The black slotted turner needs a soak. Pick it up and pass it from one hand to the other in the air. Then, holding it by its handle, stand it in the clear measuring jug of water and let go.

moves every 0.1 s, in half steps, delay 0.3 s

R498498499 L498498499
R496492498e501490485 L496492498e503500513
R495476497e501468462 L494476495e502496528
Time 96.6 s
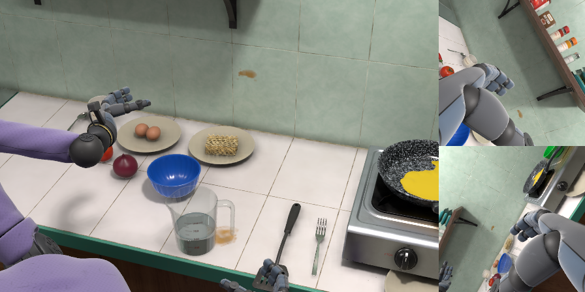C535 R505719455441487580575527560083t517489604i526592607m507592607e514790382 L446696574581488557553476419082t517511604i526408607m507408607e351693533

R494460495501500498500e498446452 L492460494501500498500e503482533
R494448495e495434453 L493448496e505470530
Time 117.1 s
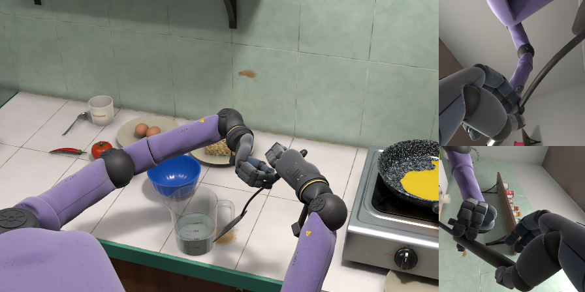C535 R531711527520542589429444542029t517520605i526564606m507564606e506733422 L521725533580523444550527582011t517474605i526447606m507447606e430734560

hold
hold
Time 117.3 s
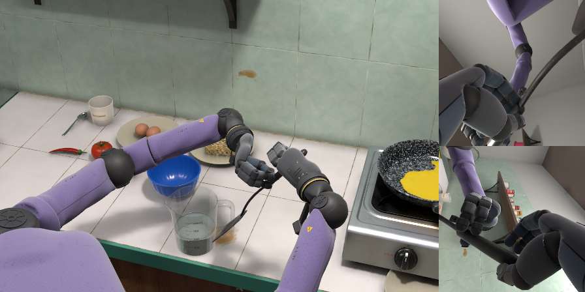C535 R532712530520542589429444542024t517523604i526562605m507562605e505730424 L521725533580523444550527582011t517474605i526447606m507447606e430734560

Rt500505500i500495500m500495500
hold
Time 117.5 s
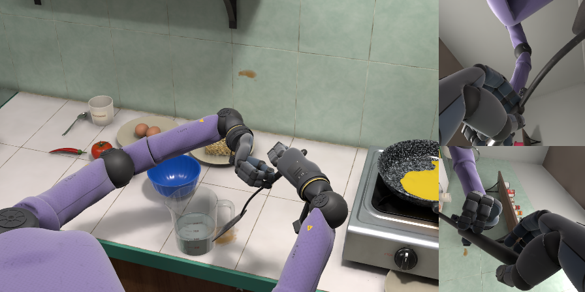C535 R532712530520542589429444543030t517518605i526564606m507564606e504729425 L521725533580523444550527582011t517474605i526447606m507447606e430734560

Ri500495500m500495500
Rt500505500i500495500m500495500
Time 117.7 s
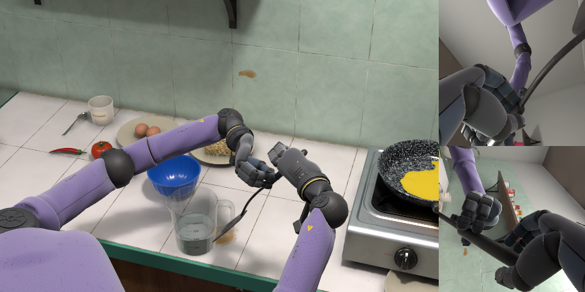C535 R532712530520542589429444543031t516517606i526564607m507564607e504729425 L521725533580523444550527582011t517474605i526447606m507447606e430734560

Rt500504500i500495500m500495500
Ri500495500m500495500
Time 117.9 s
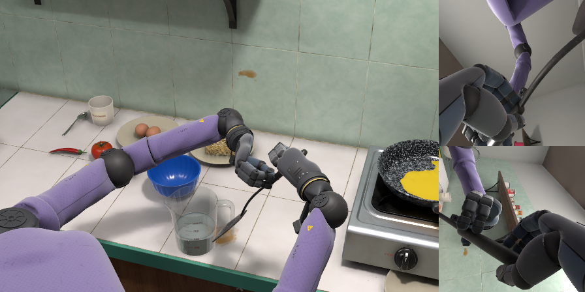C535 R532712530520542589429444543024t517521606i526560607m507560607e504729425 L521725533580523444550527582011t517474605i526447606m507447606e430734560

Rt500504500i500495500m500495500
Rt500504500i500495500m500495500
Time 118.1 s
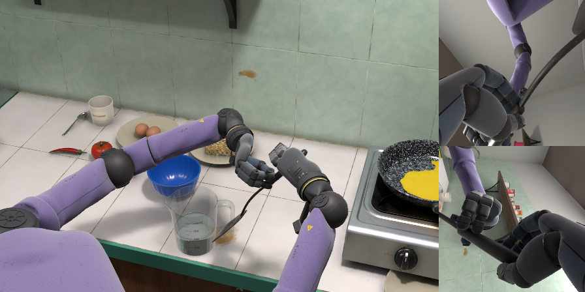C535 R532712530520542589429444543019t517523606i526558607m507558607e504729425 L521725533580523444550527582011t517474605i526447606m507447606e430734560

Rt500499500i500495500m500495500
Rt500499500i500500499m500494500
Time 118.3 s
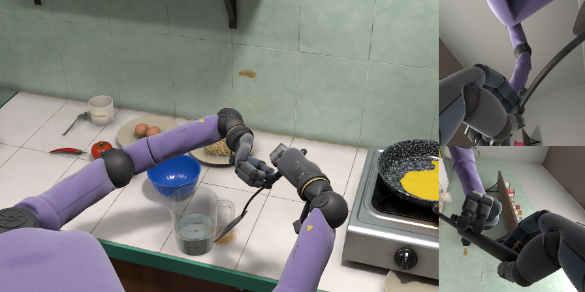C535 R532712530520542589429444543015t517524606i526554607m507554607e504729425 L521725533580523444550527582011t517474605i526447606m507447606e430734560

Ri500501499m500494499
Rm500494499
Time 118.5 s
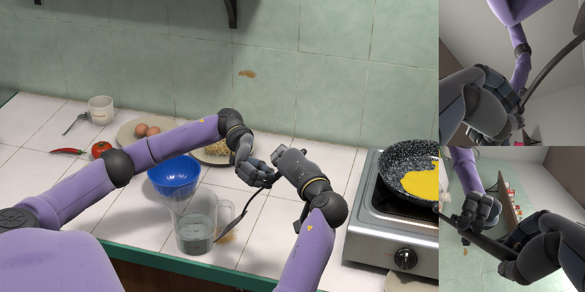C535 R532712530520542589429444543012t517525606i526552607m507552607e504729425 L521725533580523444550527582011t517474605i526447606m507447606e430734560

hold
hold
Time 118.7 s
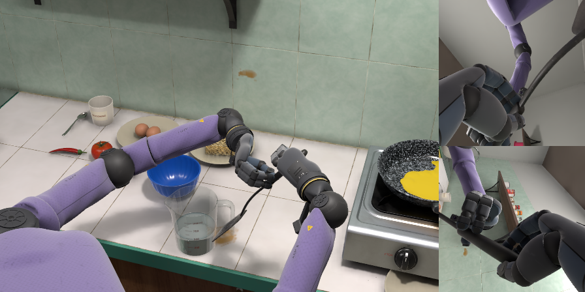C535 R532712530520542589429444543013t517523606i526551607m507551607e504729425 L521725533580523444550527582011t517474605i526447606m507447606e430734560

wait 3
Rt501510498i500494498m500497499
Rt502524492i500485493m500492497
Rt504536484i500478487m500487494
Rt505537481i500476485m500486493
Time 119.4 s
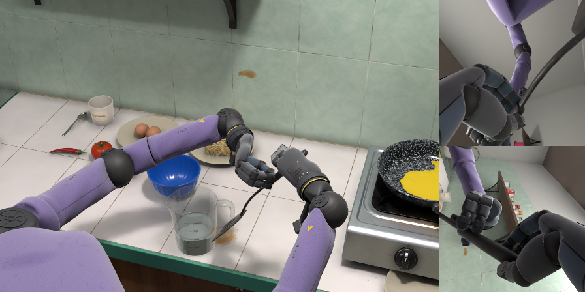C535 R532712530520542589429444543013t517523606i526551607m507551607e504729425 L521725533580523444550527582011t517474605i526447606m507447606e430734560

Ri500475484m500485492
hold
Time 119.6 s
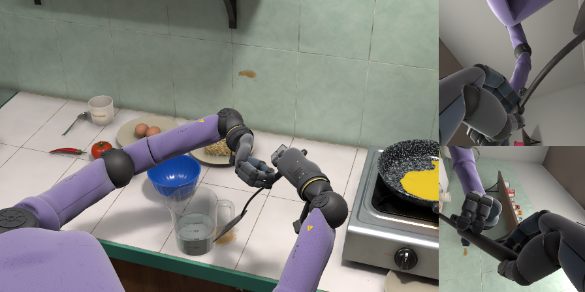C535 R532712530520542589429444543009t517526606i526550607m507550607e504729425 L521725533580523444550527582011t516474605i526447606m507447606e430734560

Rt505535482
hold
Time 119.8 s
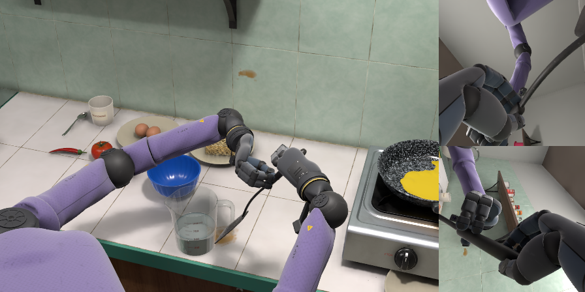C535 R532712530520542589429443543008t516527605i526550607m507550607e504729425 L521725533580523444550527582011t516474605i526447606m507447606e430734560

Lt501482494i500514493m500507497
Lt500501500i500500499m500500499
Lt500502500i500498500m500498500
Lt500503500i500496500m500496500
Lt500508499i500489500m500490500
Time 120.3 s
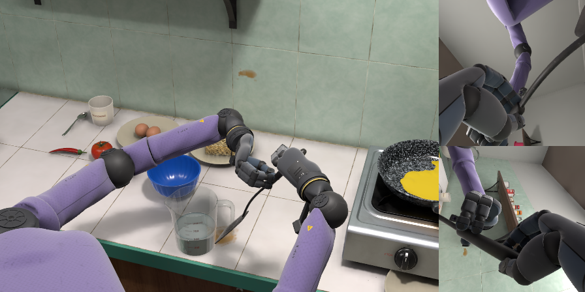C535 R532712530520542589429443543008t516527605i526550607m507550607e504729425 L521725533580523444550527582012t516474605i526447606m507447606e430734560

Lt500509500i500491500
Lm500494500
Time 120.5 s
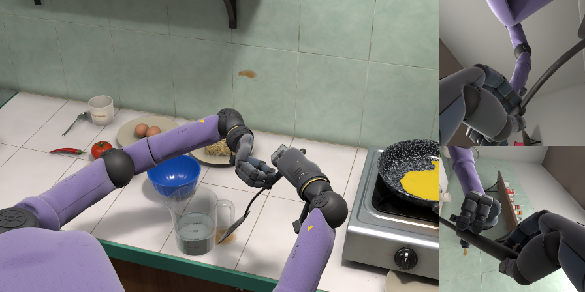C535 R532712530520542589429444543007t516527605i526550606m507550606e504729425 L521725533580523444550527582016t516477605i526446606m507446606e430734560

Rt507532484i500477486m500486493 Lt500502500
R496496496502500501500t507529486i500479488m500488494 L487494503t500506500i500493500m500493500
